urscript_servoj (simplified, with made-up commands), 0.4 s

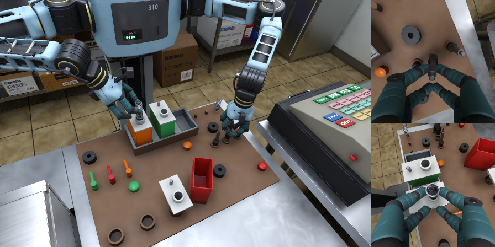R joints 89 77 -85 137 102 -61 73, 374 -133 193, 15 53 -83, 96 -26 0, 17, tips 19 -17 131, 19 16 131, -19 14 130, -19 -13 130. L joints 97 40 -107 93 -85 78 111, 507 175 98, 0 0 -100, 50 86 0, 6, tips 19 10 130, 19 -12 131, -19 -6 128, -19 5 128. Torso joints 691. Base. Camera 862 -257 703, -55 36 -75, 46 88 9
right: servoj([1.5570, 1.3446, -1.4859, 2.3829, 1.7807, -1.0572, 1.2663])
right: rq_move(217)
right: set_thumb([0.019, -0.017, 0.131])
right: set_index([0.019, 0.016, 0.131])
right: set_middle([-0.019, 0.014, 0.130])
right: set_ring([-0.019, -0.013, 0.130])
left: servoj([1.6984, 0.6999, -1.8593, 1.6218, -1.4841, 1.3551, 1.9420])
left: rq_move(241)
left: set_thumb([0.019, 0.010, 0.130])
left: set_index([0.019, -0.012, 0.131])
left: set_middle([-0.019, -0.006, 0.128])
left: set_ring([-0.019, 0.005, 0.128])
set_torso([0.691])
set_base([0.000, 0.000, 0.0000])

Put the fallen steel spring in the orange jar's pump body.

right: servoj([1.5404, 1.3455, -1.4974, 2.3832, 1.7595, -1.0414, 1.2613])
right: rq_move(251)
right: set_thumb([0.019, -0.014, 0.130])
right: set_index([0.019, 0.014, 0.130])
right: set_middle([-0.019, 0.015, 0.130])
right: set_ring([-0.019, -0.014, 0.130])
left: rq_move(255)
left: set_thumb([0.019, -0.001, 0.125])
left: set_index([0.019, 0.007, 0.122])
left: set_middle([-0.019, 0.006, 0.122])
left: set_ring([-0.019, -0.007, 0.122])
